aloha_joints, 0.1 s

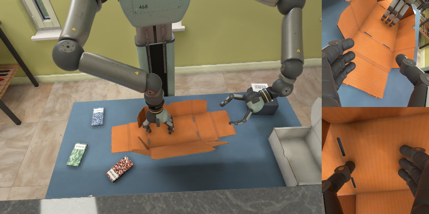R joints 78 20 -108 96 -68 -13 77, 455 -63 20, -1 2 -100, 4 100 2, 75, tips 0 -45 145, 23 47 147, 0 48 147, -23 48 147. L joints 56 65 -87 86 -36 46 145, 484 242 97, 2 -88 -47, -87 -25 42, 69, tips 0 45 145, 23 -42 146, 0 -42 146, -23 -43 147. Torso joints 802. Base. Camera 1023 -93 858, -64 5 -77, 15 99 -6
[0.969, 1.137, -1.515, 1.495, -0.635, 0.809, 2.532, 0.55, 0.000, 0.045, 0.145, 0.023, -0.042, 0.146, 0.000, -0.042, 0.146, -0.023, -0.043, 0.147, 1.361, 0.346, -1.892, 1.668, -1.179, -0.225, 1.346, 0.59, 0.000, -0.045, 0.145, 0.023, 0.047, 0.147, 0.000, 0.048, 0.147, -0.023, 0.048, 0.147, 0.802, 0.000, 0.000, 0.000]

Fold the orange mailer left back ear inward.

[0.970, 1.137, -1.515, 1.493, -0.636, 0.810, 2.532, 0.55, 0.000, 0.045, 0.145, 0.023, -0.043, 0.146, 0.000, -0.043, 0.146, -0.023, -0.042, 0.147, 1.359, 0.408, -1.897, 1.692, -1.173, -0.223, 1.323, 0.67, 0.000, -0.055, 0.144, 0.023, 0.047, 0.147, 0.000, 0.047, 0.147, -0.023, 0.048, 0.147, 0.802, 0.000, 0.000, 0.000]
